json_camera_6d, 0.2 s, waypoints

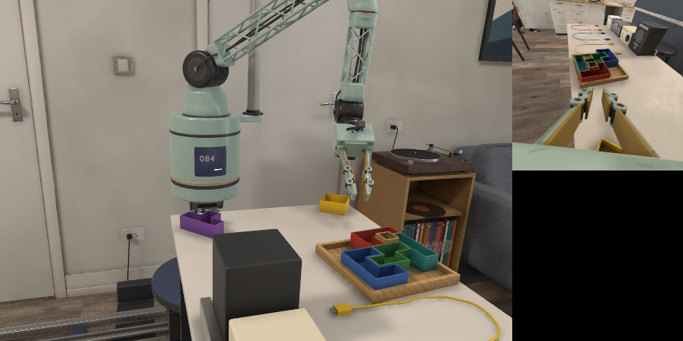R 303 60 1128, -5 78 -62, -100 -3 4, 24. Camera 455, 3 -96 -26
{"arm": {"position": [0.303, 0.060, 1.128], "rotation": [-0.014, -0.624, -0.782, -0.998, -0.033, 0.044], "gripper": 0.024}}

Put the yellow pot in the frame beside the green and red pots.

{"arm": {"position": [0.283, 0.048, 1.173], "rotation": [-0.068, -0.622, -0.780, -0.987, -0.071, 0.142], "gripper": 0.024}}
